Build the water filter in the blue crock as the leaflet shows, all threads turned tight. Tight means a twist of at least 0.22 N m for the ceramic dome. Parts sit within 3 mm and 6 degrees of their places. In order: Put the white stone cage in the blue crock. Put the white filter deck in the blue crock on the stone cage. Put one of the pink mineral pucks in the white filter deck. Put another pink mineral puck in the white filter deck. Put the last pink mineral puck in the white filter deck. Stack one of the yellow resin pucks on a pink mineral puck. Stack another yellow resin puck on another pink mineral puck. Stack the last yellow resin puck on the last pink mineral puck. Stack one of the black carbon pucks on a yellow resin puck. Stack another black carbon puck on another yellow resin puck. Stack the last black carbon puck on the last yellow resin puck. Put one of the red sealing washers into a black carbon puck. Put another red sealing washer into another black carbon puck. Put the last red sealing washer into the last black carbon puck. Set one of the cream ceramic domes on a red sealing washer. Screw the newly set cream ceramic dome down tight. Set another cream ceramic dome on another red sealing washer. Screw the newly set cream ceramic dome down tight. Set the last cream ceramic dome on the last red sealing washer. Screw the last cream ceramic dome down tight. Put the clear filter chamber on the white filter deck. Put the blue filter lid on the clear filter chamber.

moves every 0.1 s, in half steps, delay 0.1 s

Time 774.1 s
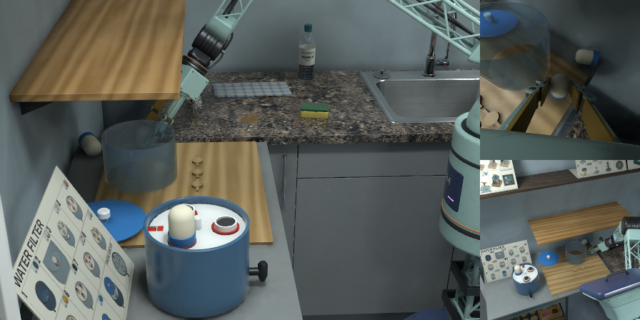C526 R431720747444574463445500583051e548566752

R506464500
R526444494
R549436487
R574436477
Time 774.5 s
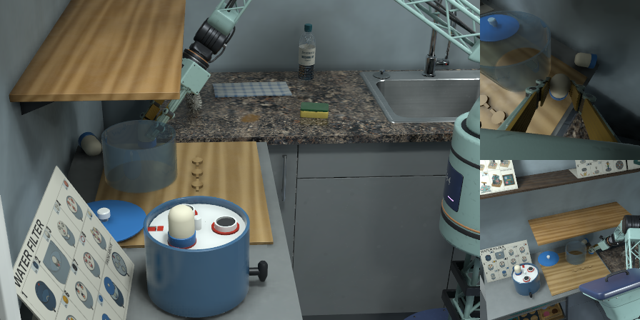C526 R433713747444574463445500584051e552560751

R584442470
R585448456
R582450446
R573454433
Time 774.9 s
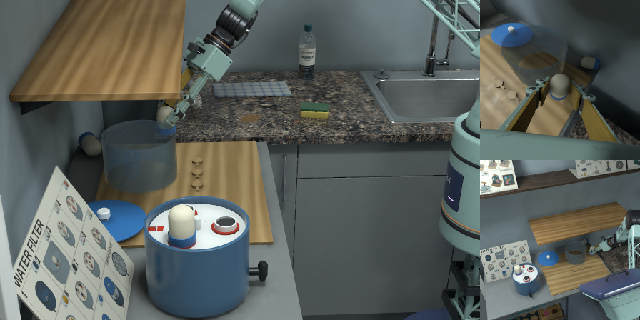C526 R448701742442574465446498584051e564542746

R566458422
R556460414
R549460407498498496500
R541464403499500490500
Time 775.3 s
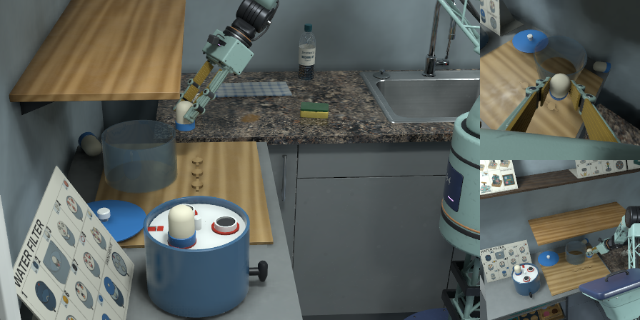C526 R465690725443574465446498584051e575528736

R533466398499502486500
R525470405499506482500
R520474413499508482500
R515478425499510482500
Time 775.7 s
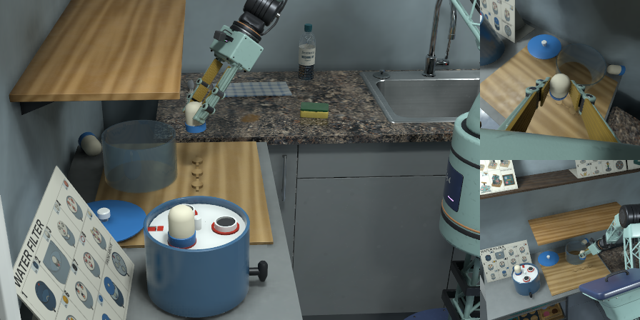C526 R472683707447578466448502586051e583519720

R510482439499510482500
R508486446501508484500
R505486450501508486500
R506484448501510486500
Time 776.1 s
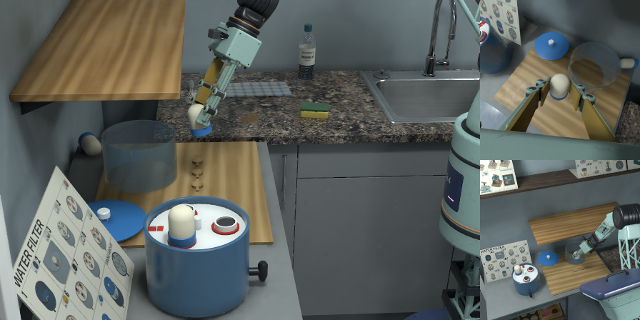C526 R475679691455584471456508590051e587515709

R506484446501512486500
R504486444501512486500
R504486438501512488500
R505484432503514490500
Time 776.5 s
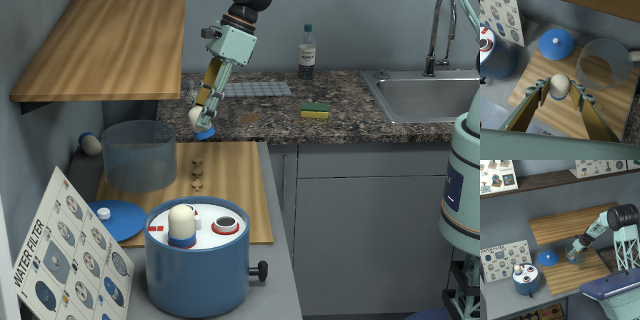C526 R476675680462589475465511593051e589514701

R503484424503516492500
R502482414502518494500
R502482408500518498500
R500482408500518502500
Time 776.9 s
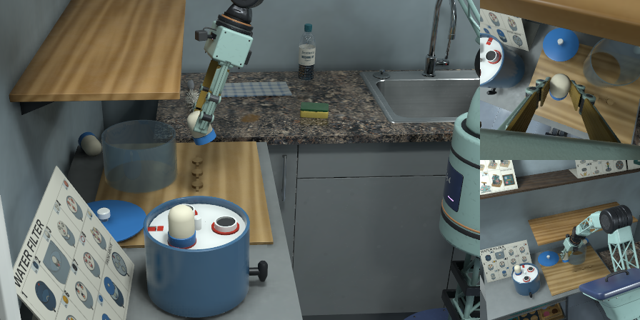C526 R477672662466592482478511597051e591513690

R498484412500516506500
R498490418499516510500
R499492428497514512500
R498492436497512514500
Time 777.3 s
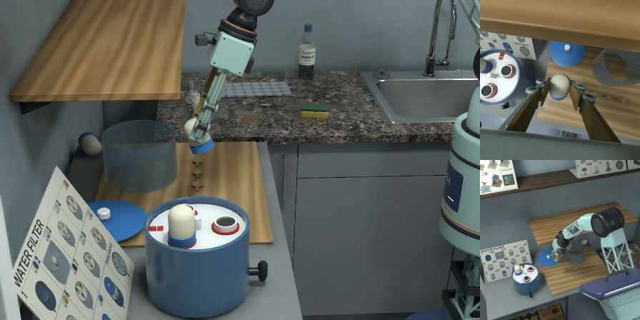C526 R476668642461591488491509599051e594513678

R498494446497510512500
R499496452497510512500
R499498460497508510500
R499498462497508510500
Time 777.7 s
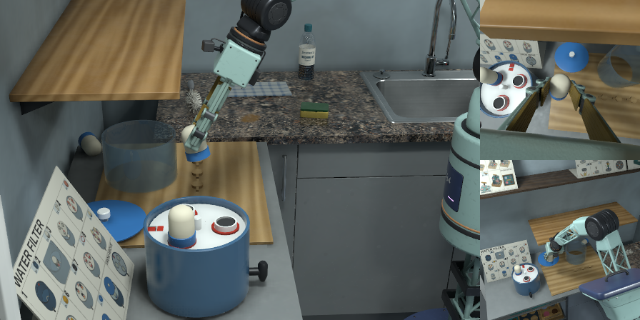C526 R476667631453588490498510599051e597513670

R498500466497508510500
R498500466497506510500
R498500466497506510500
R498500464497506510500
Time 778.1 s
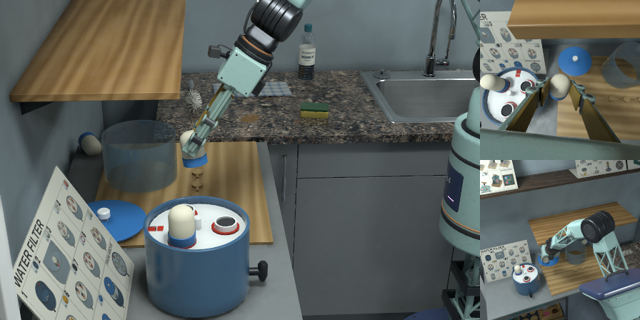C526 R476667622445583491503512599051e598513665

R497500460497506510500
R497500452497506512500
R496502444497508512500
R495506431497508514500
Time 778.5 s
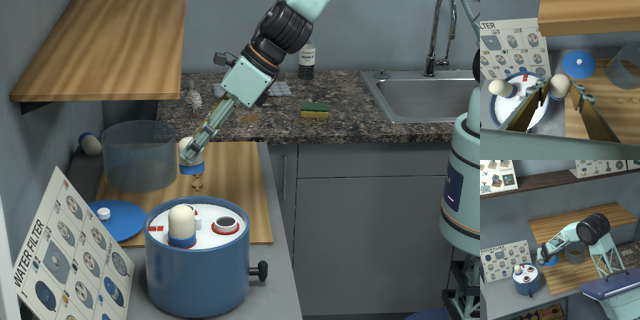C526 R475668613439579493507514599051e598515658

R494514419497506512500
R494520419497504510500
R496526438498504506500
R497528460
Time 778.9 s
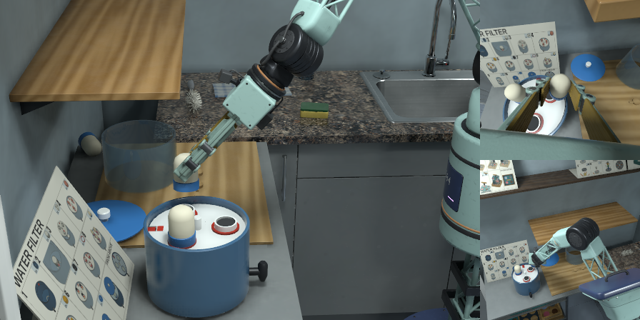C526 R474671597433574495511516598051e596521646

R499526482498498502500
R500518496
hold
hold
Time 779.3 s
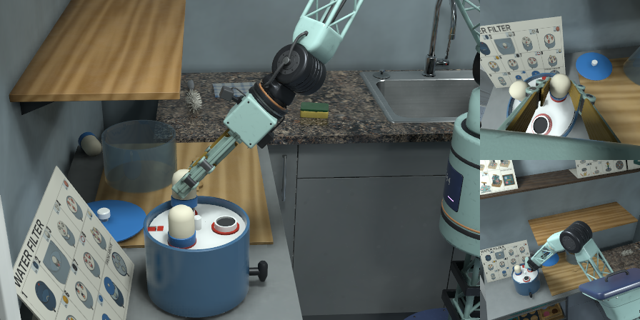C526 R474676591432573495511517598051e594525641

hold
hold
R500502500
R500506500
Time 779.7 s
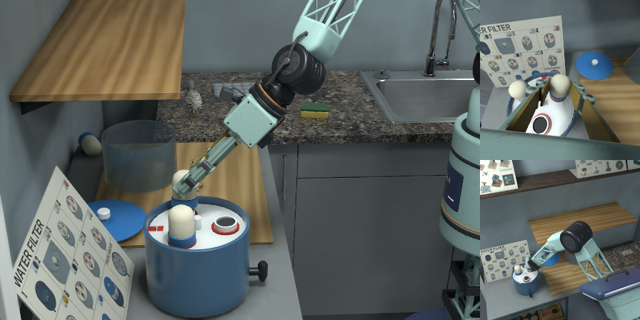C526 R474677591432573494511518598051e594525641

R500508500
R500508500
R500506498
R500504496
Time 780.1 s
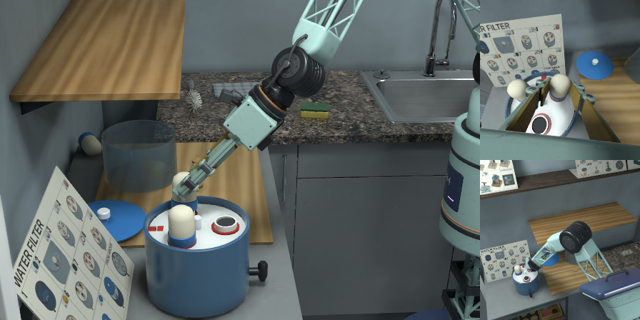C526 R474678591432573494511518598051e593526641

R500500494502500500500
R498500494
R498500494504500498500
R499502492508500499500
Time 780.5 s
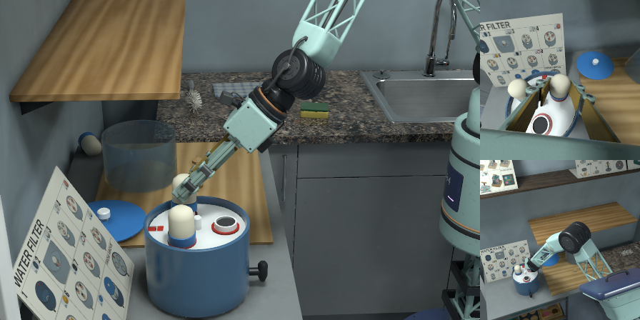C526 R474679590432573495511517598051e593527639

R501500492512500499500
R499502492514500499500
R499502492514500499500
R501502492514500499500
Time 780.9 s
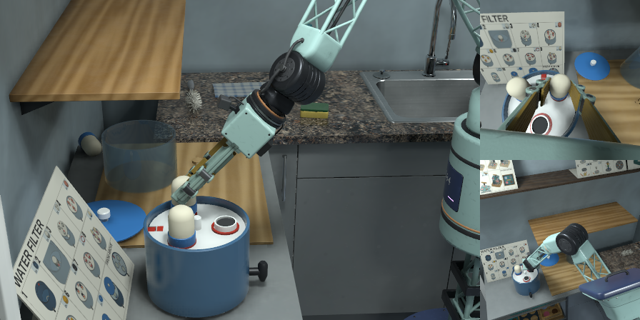C526 R474679589433574502511508599051e592529636

R500504496512500499500
R500504500
R500504502
hold
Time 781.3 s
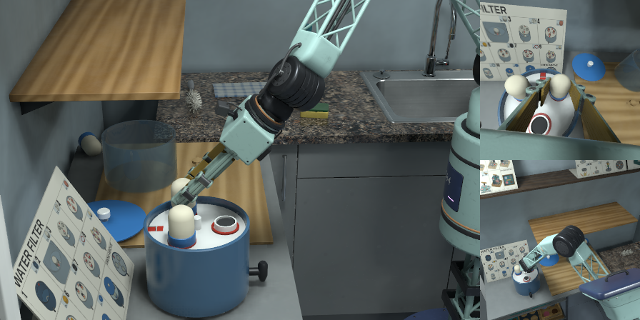C526 R473680588434575508511500599051e592531632

hold
R500500500
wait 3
R500500500500500500515
R500502500
R500502502
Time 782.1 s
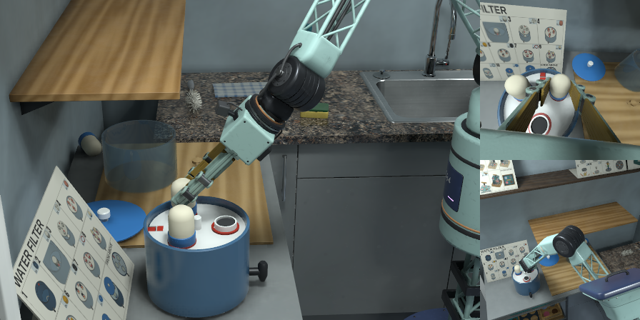C526 R473680588434575508511500599051e592531632

hold
R500500502500500498500
R498498500499500490500
R498496502497500482500
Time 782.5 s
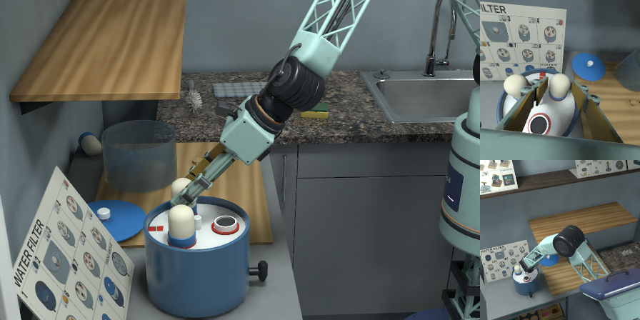C526 R473681588434575508511500599066e592531633

R496496502498500478500
R496498500498500476500
R496500498498500476500
R498498500496500474500
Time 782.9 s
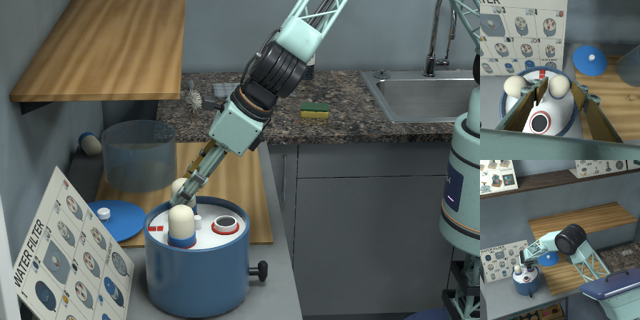C526 R473680588446584507511499599066e589531636

R498498502494500472500
R496500502494500470500
R496502500496500468500
R496502500496498466500
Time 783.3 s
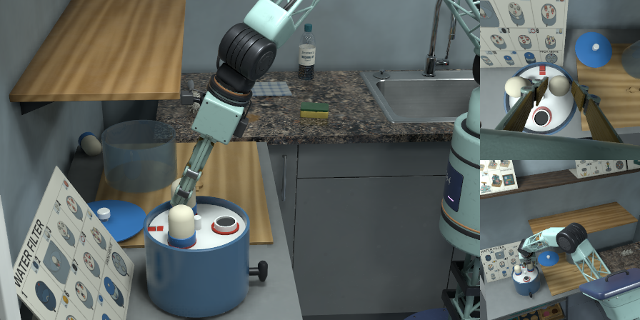C526 R472679589461592505512499599066e584534639

R496500500494498466500
R496500500494500470473
R496502500495500482500
hold
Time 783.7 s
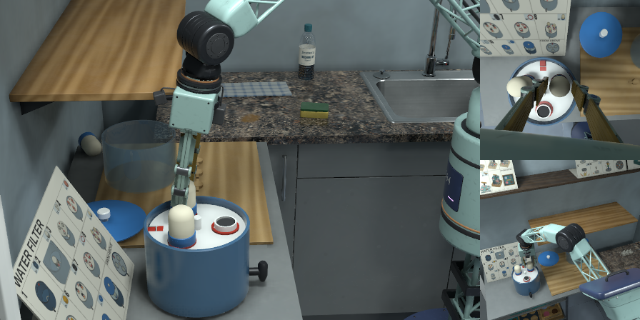C526 R472679588487599502511499599064e574542640

hold
hold
hold
R502500500500510500500
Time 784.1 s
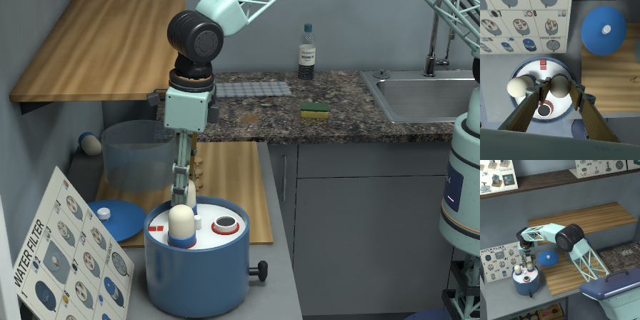C526 R471679588490599501511500599051e572544641

R502500500500538500500
R500500500500562500500
R500500500500572500500
R500500500500576500500
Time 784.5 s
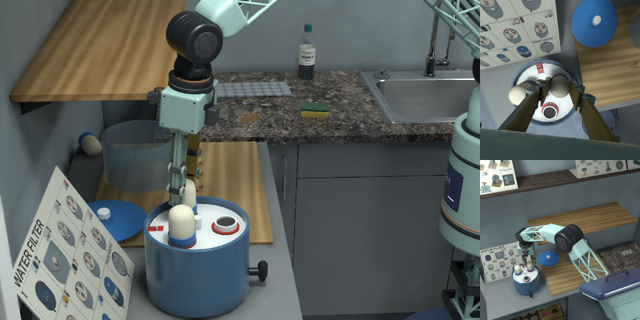C526 R471679588490599504536500593051e571545639

R500500498500578500500
R498500498500580500500
R498500498500580500500
R498500498500580500500
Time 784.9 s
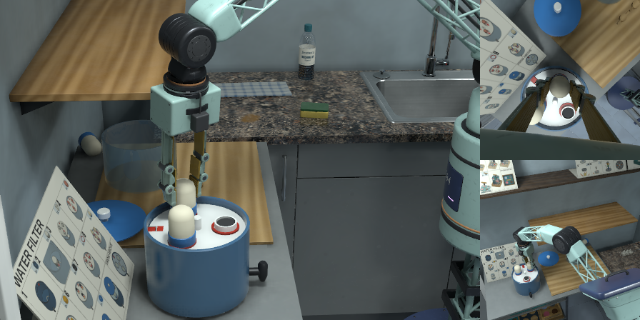C526 R471679588494599509578500563051e569549637

R498500498500582500500
R498500498500582500500
R498500500498582500500
R498500500498584502500
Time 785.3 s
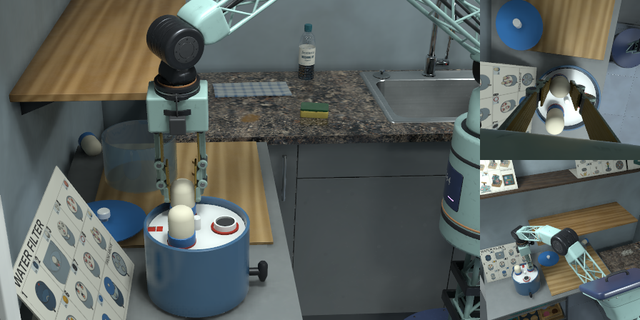C526 R471679588500599511600500504051e565554635

R498500500498584502500
R498500498500584500512
R498500498500562500500
R498500500500526502500
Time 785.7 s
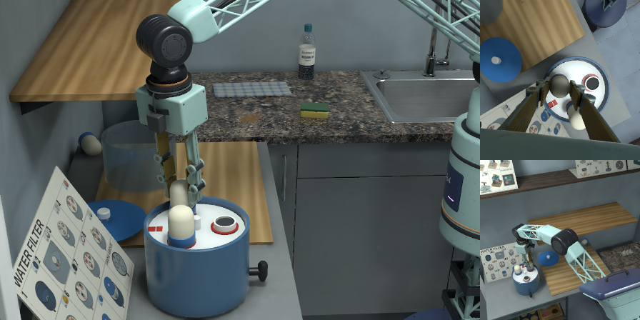C526 R471680588507599508577500437051e562557636

hold
hold
R500502500500476500500
R500500500500442500500
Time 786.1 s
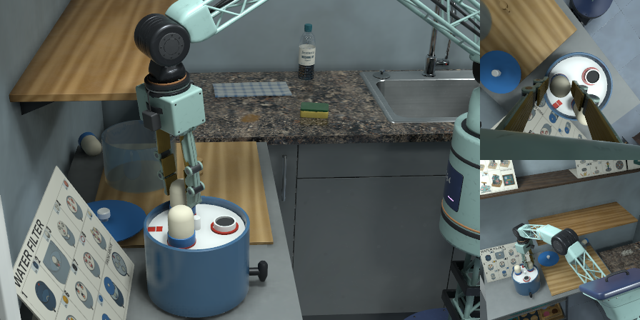C526 R471679588507599507569500428063e562557637

R502500498500420500500
R502500498500414500500
R502500498500414500500
R500498500500416500500
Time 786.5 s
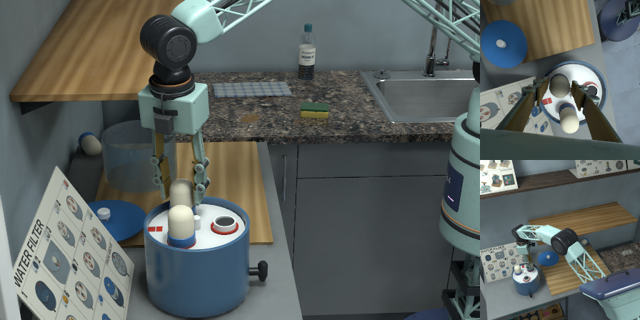C526 R471680588503599510597499474063e564555636

R502498502500418500500
R500500500500420502500
R500500500500422502500
R500498500500422500500
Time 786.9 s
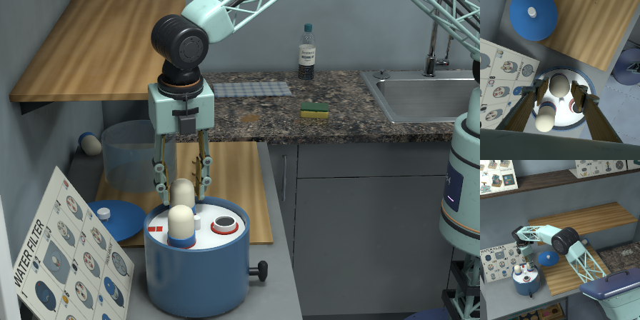C526 R471680588497599510593500537063e568551636

R500498502500422500500
R502500502500424500500
R502500500500426500500
R500498500500428500500
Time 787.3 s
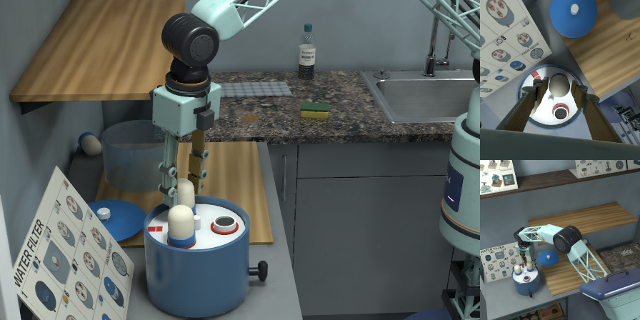C526 R471680588492599507561499579063e571546638

R500498502500428500500
R500500502498428500500
R500500500498430500500
R500500500500432500500
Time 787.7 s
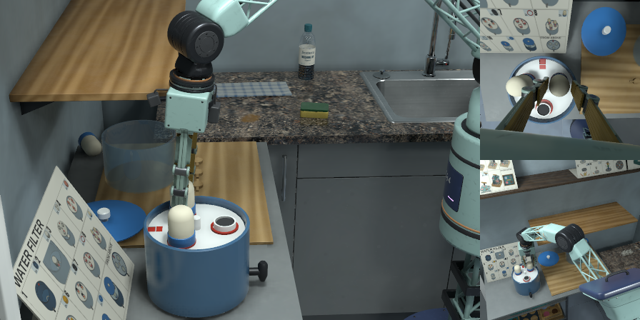C526 R471680588489599501502499600063e572543641

R500500500500430500500
R500500502500430500500
R500500502498432498500
R500498500498430498500
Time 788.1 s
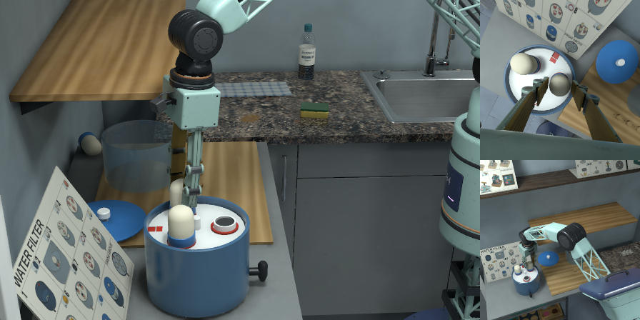C526 R472680588490599496456499590063e572542643

R498500500500430500500
R500500500500444500476
R500500500498472500500
hold
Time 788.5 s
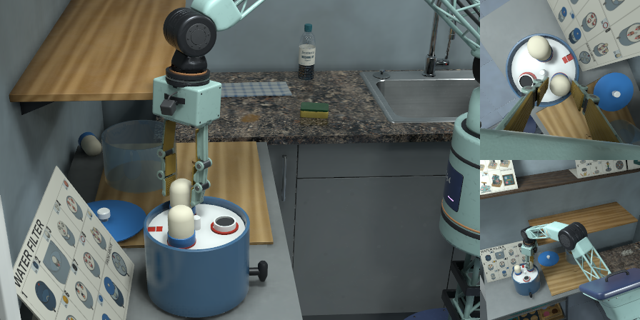C526 R472680589494599492415499552063e570543645

hold
hold
hold
hold
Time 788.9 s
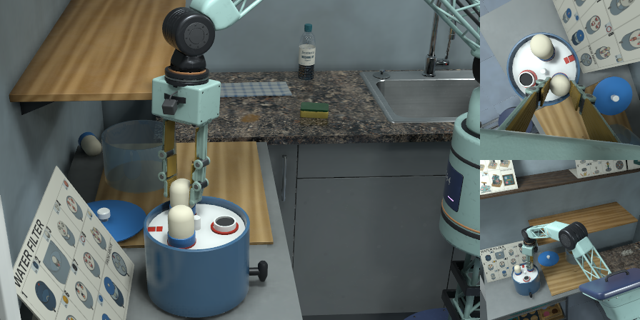C526 R471680589494599491413500550052e570543646

hold
R500500500502530500500
R500500500502560500500
R500500498500570500500
R500500500500570500500
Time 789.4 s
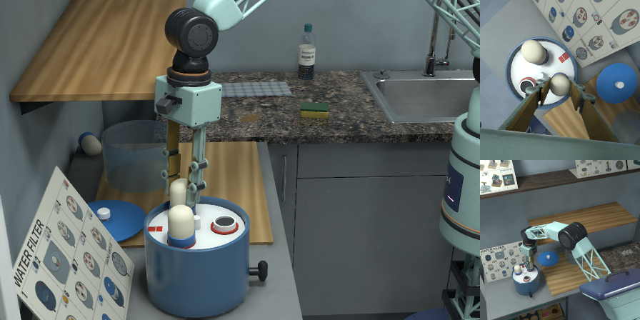C526 R472680589493599493427500568051e571542645

R500500498500570500500
R500500500500570500500
R500502500500568500500
R500502500500568500500
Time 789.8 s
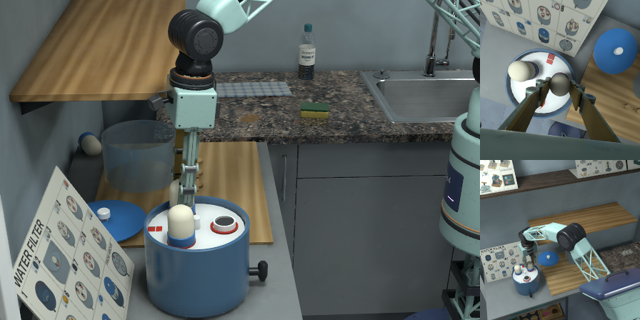C526 R472680588490599498479500598051e572542643

R500502500500570500500
R500502498500572500500
R500502500500572500500
R498502500500574500500
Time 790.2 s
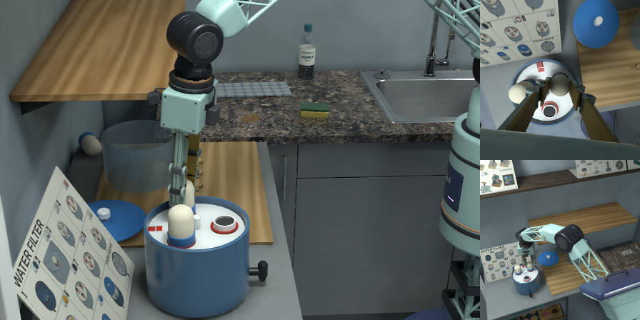C526 R472680588490599504534500594051e572544640

R498502500500576500500
R498502500500576500500
R500502500500576500500
R500500502500576500500
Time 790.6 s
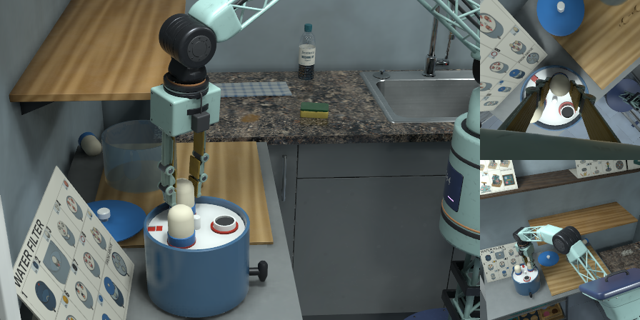C526 R471680588494599508580500560051e570548637

R500500502500580500500
R500500502500582500500
R498502502500582500500
R498502502500584500500
